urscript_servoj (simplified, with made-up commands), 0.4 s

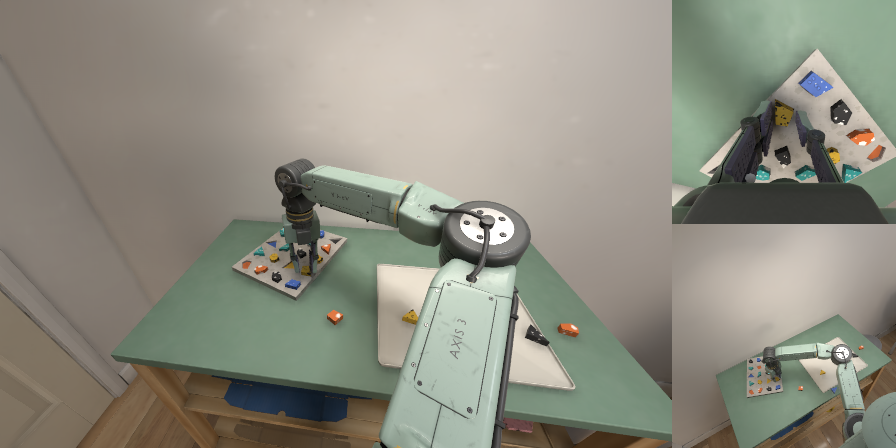R joints 33 111 -90 95 -69 89 40, 728 149 45, 0 0 -100, -37 93 0, 30. Torso joints 580. Base. Camera 245 10 491, 84 10 -54, 11 -99 0
servoj([0.5689, 1.9341, -1.5645, 1.6508, -1.2099, 1.5526, 0.6981])
rq_move(190)
set_torso([0.580])
set_base([0.000, 0.000, 0.0000])

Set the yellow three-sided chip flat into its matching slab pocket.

servoj([0.6852, 1.9291, -1.4868, 1.7325, -1.2058, 1.5960, 0.6943])
rq_move(154)
set_torso([0.581])
